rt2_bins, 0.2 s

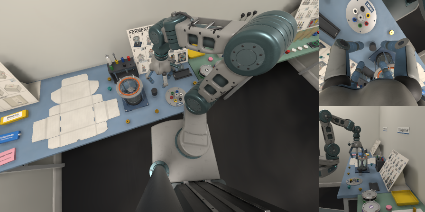R 397 127 219, 0 0 -100, -26 96 0, 70, tips 0 -42 158, 45 0 158, 0 47 158, -47 0 158. Base. Camera -1 159 756, 40 -2 -92, -6 -100 0

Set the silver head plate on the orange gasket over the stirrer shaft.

0 127 90 111 128 128 128 179 128 134 128 122 128 128 128 121 128 135 128 128 128 128 128
